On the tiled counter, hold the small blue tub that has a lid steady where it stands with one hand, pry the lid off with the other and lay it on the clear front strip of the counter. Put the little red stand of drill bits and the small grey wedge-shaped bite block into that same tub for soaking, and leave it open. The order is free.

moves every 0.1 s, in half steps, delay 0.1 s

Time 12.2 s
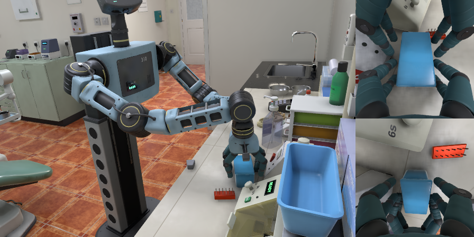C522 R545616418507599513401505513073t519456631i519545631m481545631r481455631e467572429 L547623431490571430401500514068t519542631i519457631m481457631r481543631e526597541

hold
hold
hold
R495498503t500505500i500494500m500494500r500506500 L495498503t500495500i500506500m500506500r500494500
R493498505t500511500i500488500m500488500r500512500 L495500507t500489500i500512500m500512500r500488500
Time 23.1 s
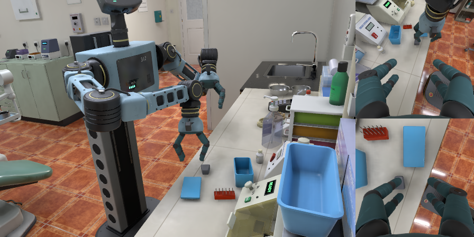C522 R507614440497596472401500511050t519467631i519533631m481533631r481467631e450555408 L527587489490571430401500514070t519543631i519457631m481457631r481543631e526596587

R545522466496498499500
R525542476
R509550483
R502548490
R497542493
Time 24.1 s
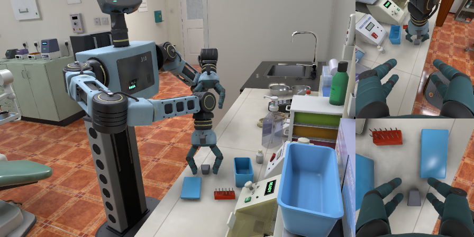C522 R516623433497595470400500509050t519467631i519533631m481533631r481467631e453559410 L527587489490571430401500514070t519543631i519457631m481457631r481543631e526596587

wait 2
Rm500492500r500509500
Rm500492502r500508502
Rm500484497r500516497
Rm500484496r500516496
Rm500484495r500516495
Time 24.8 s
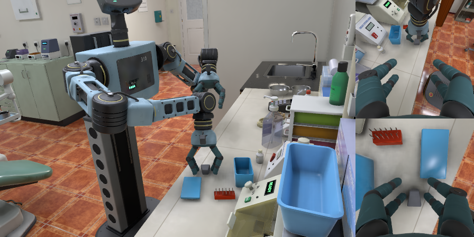C522 R516624433497595470400500509050t519467631i519533631m481525632r481475632e453559410 L527587489490571430401500514070t519543631i519457631m481457631r481543631e526596587

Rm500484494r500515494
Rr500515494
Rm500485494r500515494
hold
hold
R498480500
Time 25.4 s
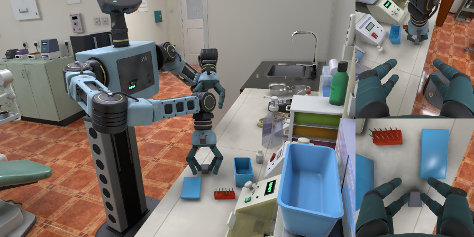C522 R516624433497595470400500509050t519467631i519533631m481518629r481482629e453559410 L527587489490571430401500514070t519543631i519457631m481457631r481543631e526596587

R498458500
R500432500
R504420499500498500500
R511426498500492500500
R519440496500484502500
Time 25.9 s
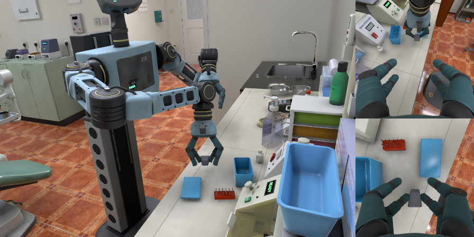C522 R517613433498595470400500509050t519467631i519533631m481518629r481482629e453555409 L527587489490571430401500514070t519543631i519457631m481457631r481543631e526596587

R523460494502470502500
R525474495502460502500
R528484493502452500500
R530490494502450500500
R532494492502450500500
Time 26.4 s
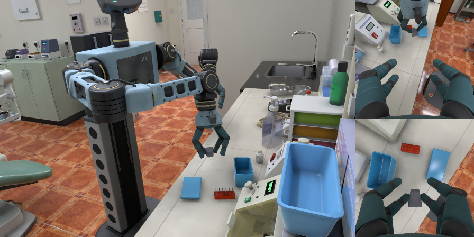C522 R522606432503596471401499485050t519467631i519533631m481518629r481482629e454551410 L527587489490571430401500514070t519543631i519457631m481457631r481543631e526596587

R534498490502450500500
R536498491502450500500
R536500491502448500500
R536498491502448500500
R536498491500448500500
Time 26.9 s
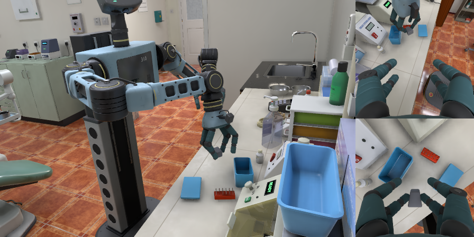C522 R530606430512596476413498451050t519467631i519533631m481518629r481482629e454550410 L527587489490571430401500514070t519543631i519457631m481457631r481543631e526596587

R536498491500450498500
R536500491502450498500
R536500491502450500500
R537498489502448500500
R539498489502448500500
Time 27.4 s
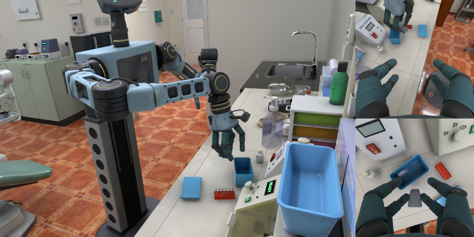C522 R538606428519597482435499424050t519467631i519533631m481518629r481482629e455550411 L527587489490571430401500514070t519543631i519457631m481457631r481543631e526596587

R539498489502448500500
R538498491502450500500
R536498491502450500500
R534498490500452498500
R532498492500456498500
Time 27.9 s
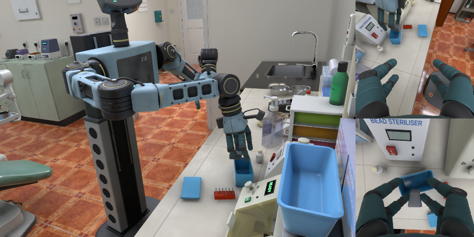C522 R546606426522597491466500406050t519467631i519533631m481518629r481482629e459551413 L527587489490571430401500514070t519543631i519457631m481457631r481543631e526596587

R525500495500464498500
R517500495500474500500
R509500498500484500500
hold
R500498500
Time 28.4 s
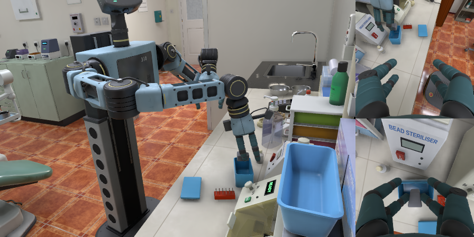C522 R551606425524597497487500401050t519467631i519533631m481518629r481482629e462552416 L527587489490571430401500514070t519543631i519457631m481457631r481543631e526596587

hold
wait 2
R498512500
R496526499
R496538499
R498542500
